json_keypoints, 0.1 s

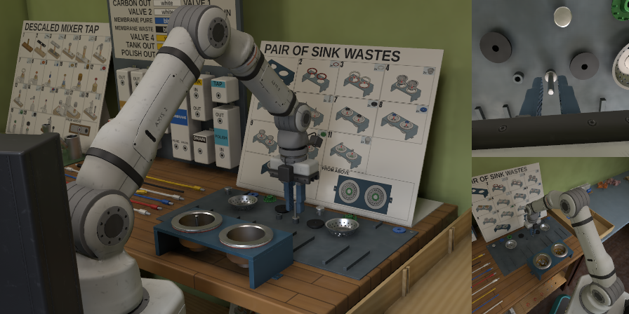R 597 -240 43, 1 0 -100, -40 -92 0, 20. Camera -828 -525 618, 92 27 -29, 27 -96 -5
{"arm": {"points": [595.7, -240.2, 163.2, 604.4, -222.2, 43.3, 588.6, -258.5, 43.2]}}

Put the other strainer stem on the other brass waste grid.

{"arm": {"points": [595.8, -240.2, 163.1, 603.2, -225.9, 43.2, 590.6, -254.9, 43.1]}}
